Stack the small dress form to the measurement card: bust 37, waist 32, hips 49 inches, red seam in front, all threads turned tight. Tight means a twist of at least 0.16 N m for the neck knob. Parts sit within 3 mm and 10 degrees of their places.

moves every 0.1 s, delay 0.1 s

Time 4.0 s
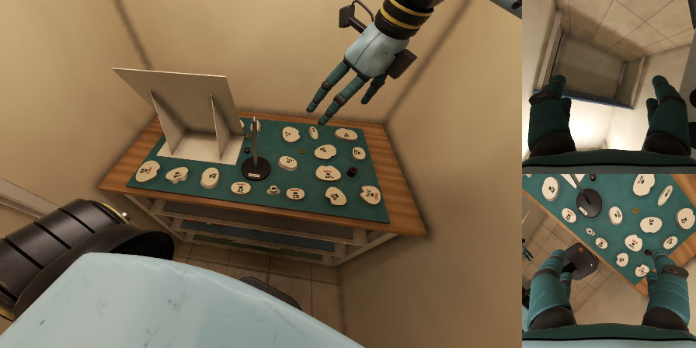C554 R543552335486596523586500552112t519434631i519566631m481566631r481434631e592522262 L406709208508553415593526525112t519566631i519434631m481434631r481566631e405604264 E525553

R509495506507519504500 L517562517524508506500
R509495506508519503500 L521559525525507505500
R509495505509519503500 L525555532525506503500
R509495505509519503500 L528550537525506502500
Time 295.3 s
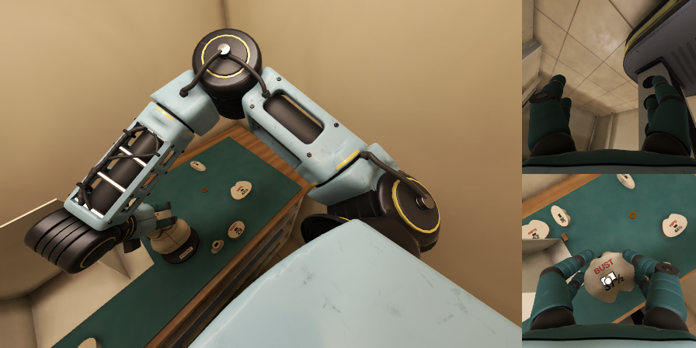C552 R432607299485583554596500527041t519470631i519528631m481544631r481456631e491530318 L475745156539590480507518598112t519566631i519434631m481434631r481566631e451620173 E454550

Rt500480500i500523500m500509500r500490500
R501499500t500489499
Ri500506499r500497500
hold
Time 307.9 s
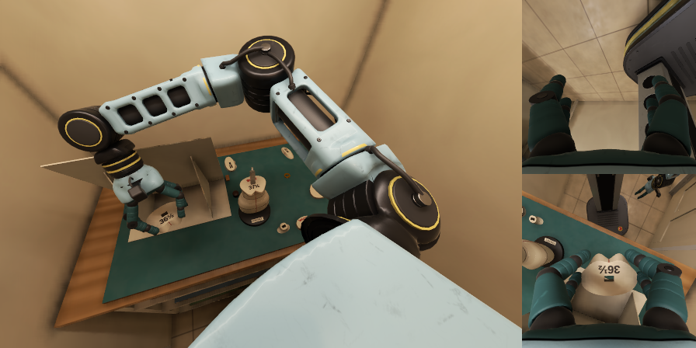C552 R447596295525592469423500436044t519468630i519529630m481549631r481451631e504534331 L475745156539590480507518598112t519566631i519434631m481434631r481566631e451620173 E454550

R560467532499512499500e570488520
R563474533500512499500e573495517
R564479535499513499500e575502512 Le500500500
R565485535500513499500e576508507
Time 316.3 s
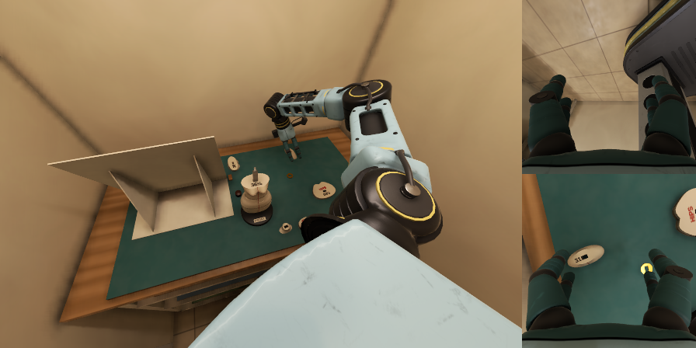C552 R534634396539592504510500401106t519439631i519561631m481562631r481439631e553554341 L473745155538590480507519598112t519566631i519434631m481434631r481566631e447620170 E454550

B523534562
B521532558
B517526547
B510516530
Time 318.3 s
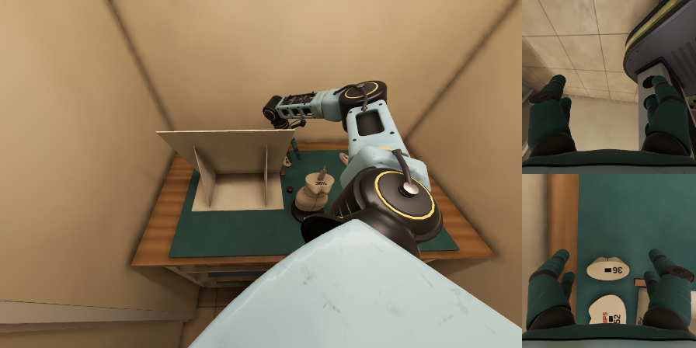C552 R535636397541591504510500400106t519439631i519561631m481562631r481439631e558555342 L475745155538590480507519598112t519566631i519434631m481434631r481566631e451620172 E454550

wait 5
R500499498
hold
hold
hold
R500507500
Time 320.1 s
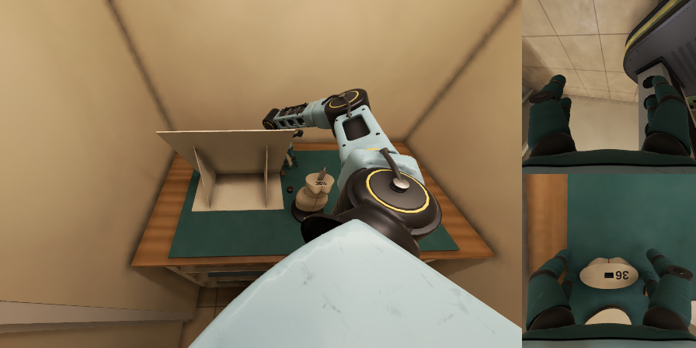C552 R535650397540591504510500400091t519447631i519554631m481555632r481446632e553561343 L475745155538590480507519598112t519566631i519434631m481434631r481566631e451620172 E454550

Rt500511500i500488500m500502500r500498500
Rt500511500i500488500r500498500
Rt500510500i500489500m500502500
Rt500501500i500497500m500491501r500509501
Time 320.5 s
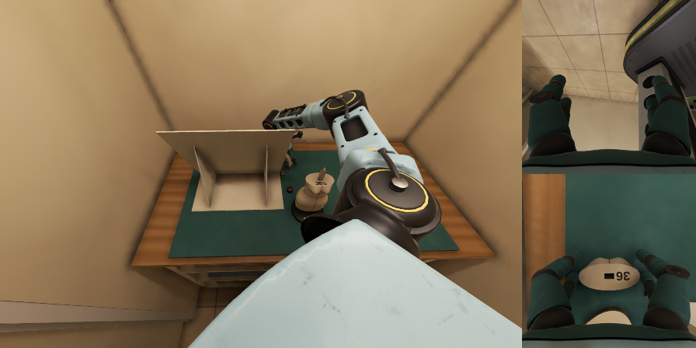C552 R535650397540591504510500400064t519460631i519540631m481555631r481446631e552561343 L475745155538590480507519598112t519566631i519434631m481434631r481566631e451620172 E454550

Rt500503499i500494499m500484500r500516500
R500497499t500500499i500499500m500501500r500499500
R500494499t500505500i500494500m500496501r500504501
R500491499t500506499i500492499m500492501r500508501
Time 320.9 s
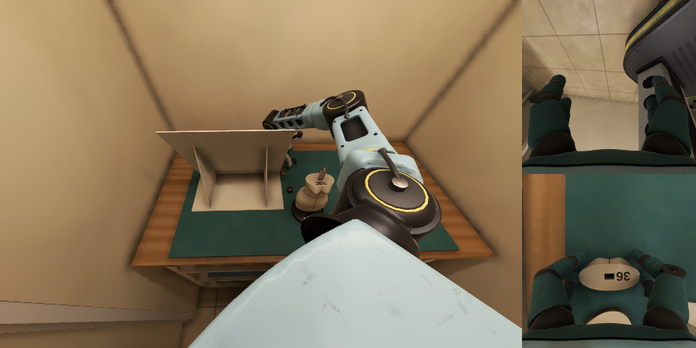C552 R535650397540591504510500400056t519463631i519536631m481553631r481448631e552561343 L475745155538590480507519598112t519566631i519434631m481434631r481566631e451620172 E454550

R500488498t500505500i500493499r500509501
R500486498t500504500i500494499m500490501r500510501
R500485499
hold
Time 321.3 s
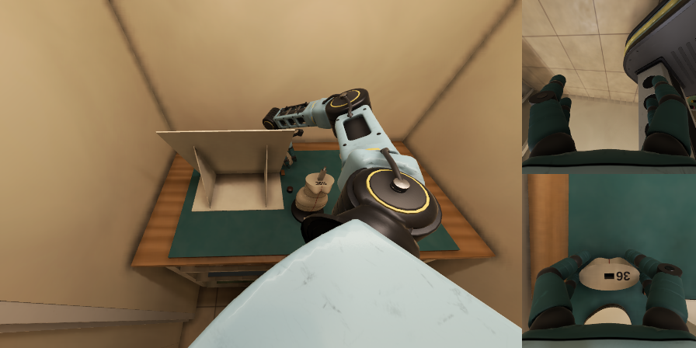C552 R535647397540591504510500400043t519469631i519529630m481553631r481448631e554560342 L475745155538590480507519598112t519566631i519434631m481434631r481566631e451620172 E454550

hold
hold
hold
R500487498
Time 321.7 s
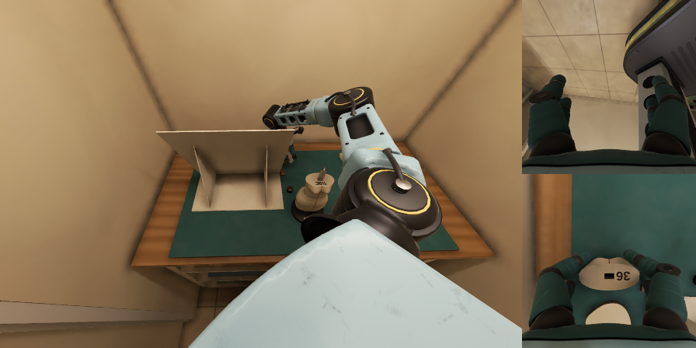C552 R535645397540591504510500400040t519470631i519527630m481553631r481448631e555559342 L475745155538590480507519598112t519566631i519434631m481434631r481566631e451620172 E454550

R500477498
R500470498
R501472499e508488498
R500481499
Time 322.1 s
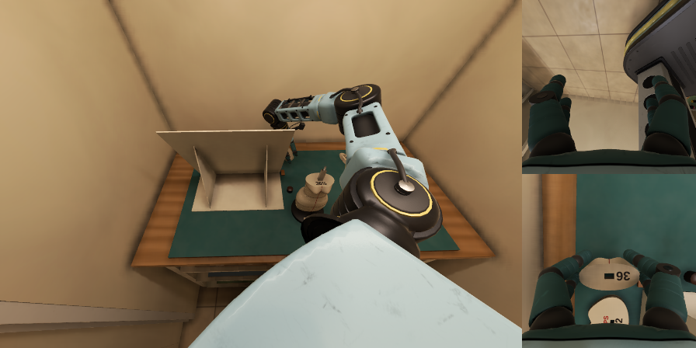C552 R535638397540592504510500400040t519470631i519527630m481553631r481448631e558556342 L475745155538590480507519598112t519566631i519434631m481434631r481566631e451620172 E454550

R500489499
hold
hold
hold
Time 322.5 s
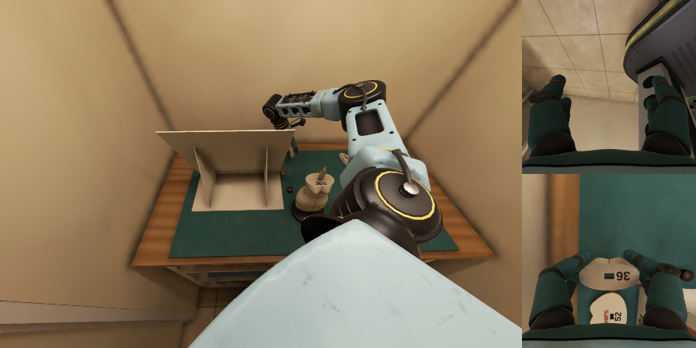C552 R535635397540591504510500400040t519470631i519527630m481553631r481448631e558555342 L475745155538590480507519598112t519566631i519434631m481434631r481566631e451620173 E454550

B500500499
B499498492
B496494480
B493489464
B491485450
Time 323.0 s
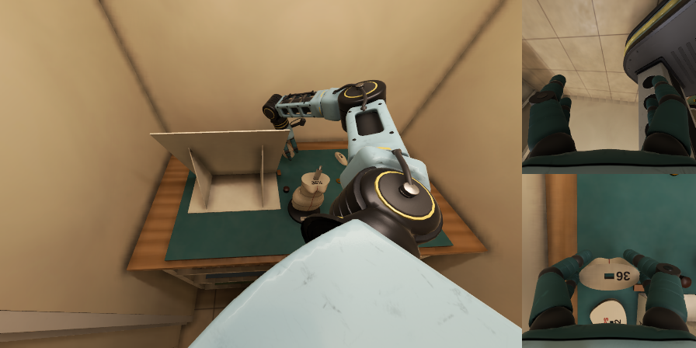C552 R535635397541591504510500400040t519470631i519527630m481553631r481448631e558555342 L476746156539590480507518598112t519566631i519434631m481434631r481566631e452620172 E454550

B489482439
B487480431
B486479426
B486479425
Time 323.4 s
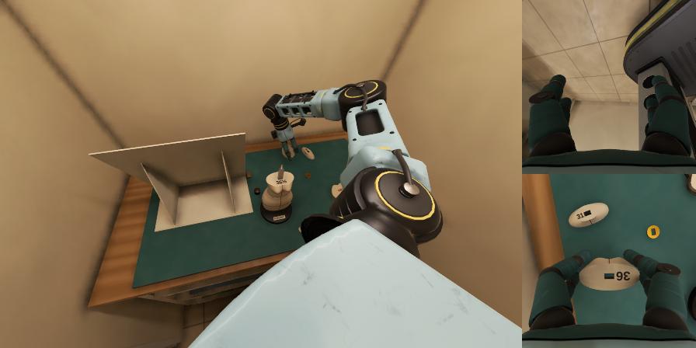C552 R535635397540591504510500400040t519470631i519527630m481553631r481448631e559555341 L475745155538590480507519598112t519566631i519434631m481434631r481566631e451620172 E454550

B486479427
B487481432
B489483440
B491486451
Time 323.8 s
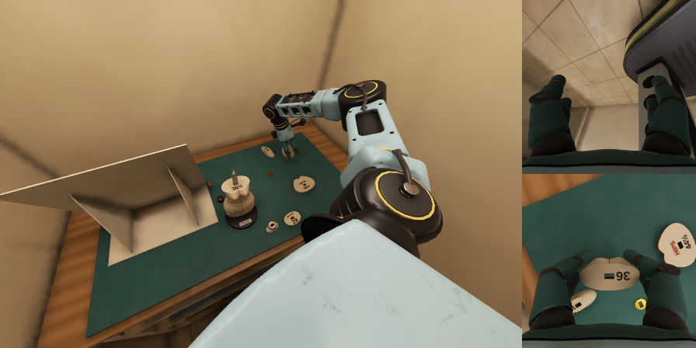C552 R534635397540592504510500400040t519470631i519527630m481553631r481448631e554555342 L474745155538590480507519598112t519566631i519434631m481434631r481566631e451620171 E454550

B494490465
B497494480
hold
hold
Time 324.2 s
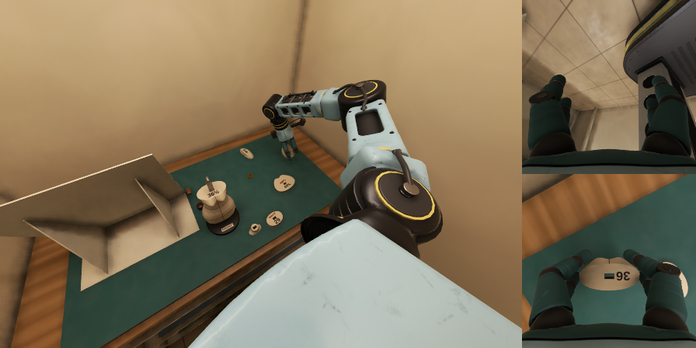C552 R534635397540592504510500400040t519470631i519527630m481553631r481448631e558555342 L474745155538590480507519598112t519566631i519434631m481434631r481566631e450620172 E454550

hold
hold
hold
hold
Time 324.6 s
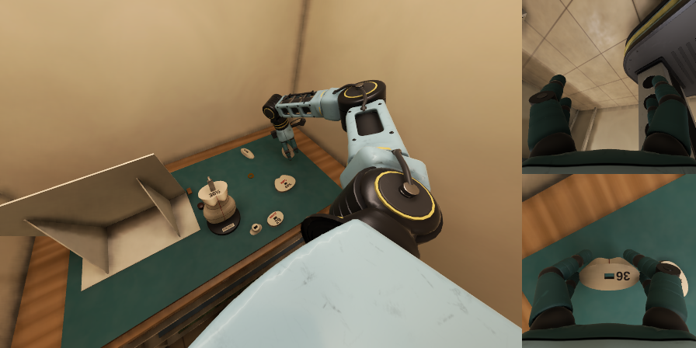C552 R535635397540591504510500400040t519470631i519527630m481553631r481448631e558555342 L475745155539590480507519598112t519566631i519434631m481434631r481566631e451620173 E454550

R493492490500502500500
R485484481500505500500
R476472471500508500500
R471464464500511500500
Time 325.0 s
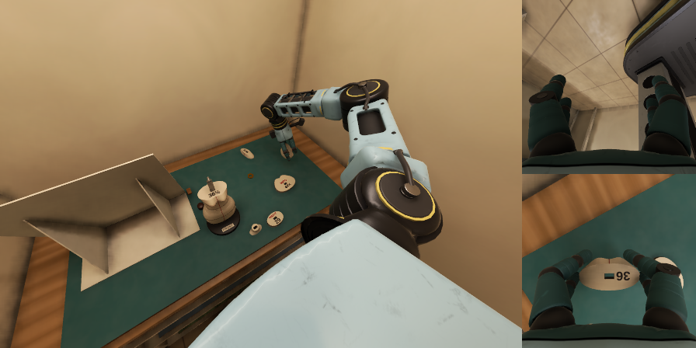C552 R532633394540591503507500400040t519470631i519527630m481553631r481448631e559554341 L475745155538590480507519598112t519566631i519434631m481434631r481566631e451620172 E454550

R468457459500512500500
R467454457500514500500
R465452456500514500500
R465452456499515500500e494485501
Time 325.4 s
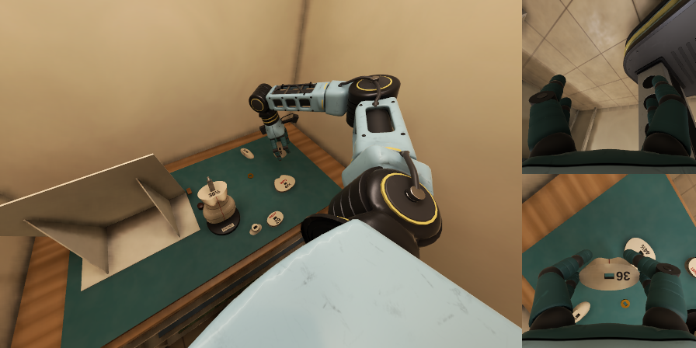C552 R521618380540592497492501400040t519470631i519527630m481553631r481448631e561550341 L475745155538590480507519598112t519566631i519434631m481434631r481566631e451620173 E454550

R465452455499515500500
R464453454499516500500
R463454453499517500500
R463456453499517499500
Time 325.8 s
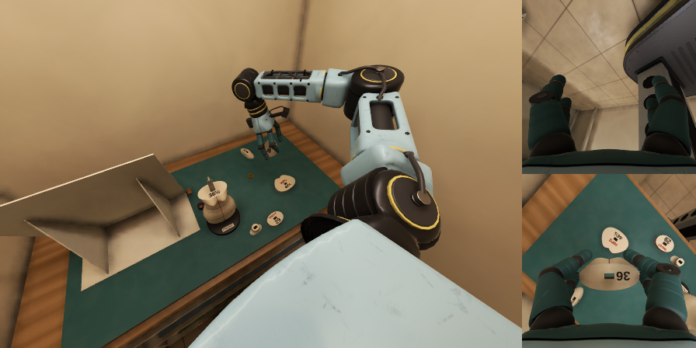C552 R509603366538592491475501403040t519470631i519527630m481553631r481448631e558546341 L475745155539590480507519598112t519566631i519434631m481434631r481566631e451620173 E454550

R462458452499518499500
R461460451499518500500e476483503
R460463449499519500500e475482502 Le499500499
R459466448499520500500e473482501
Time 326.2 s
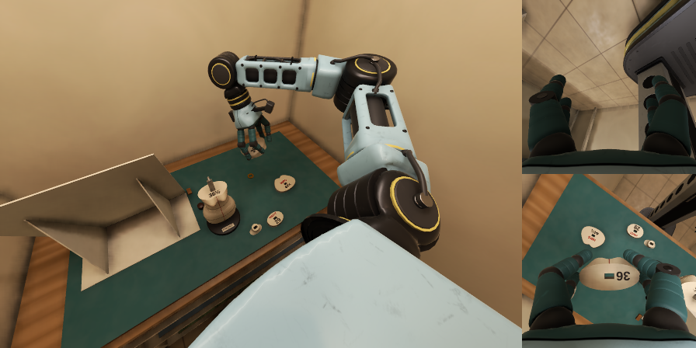C552 R497590351536592483457501410040t519470631i519527630m481553631r481448631e551541342 L475746155539590480507519598112t519566631i519434631m481434631r481566631e452620173 E454550

R458471447499521500500e471484500
R456475446499522501500e471484499
R455482445499523501500
R456488445498524501500
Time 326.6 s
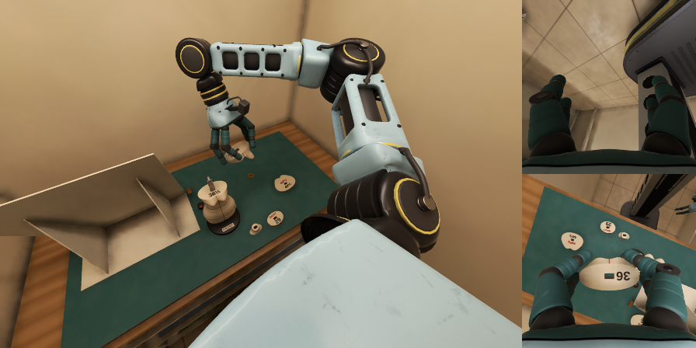C552 R485583336532592477439501421040t519470631i519527630m481553631r481448631e545537342 L475745156539590480507518598112t519566631i519434631m481434631r481566631e451620173 E454550

R459496449498524500500
R465504456498523500500
R474509468499519501500
R483510479499515501500e492499499
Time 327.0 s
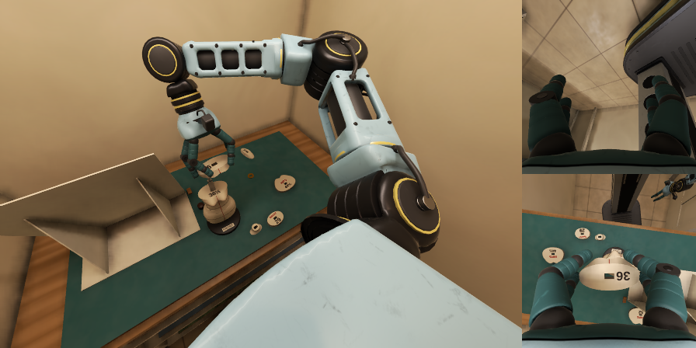C552 R471582319525592468420501440040t519470631i519527630m481553631r481448631e534534342 L475745156539590480507518598112t519566631i519434631m481434631r481566631e451620173 E454550

R492508488
R497504494
hold
hold
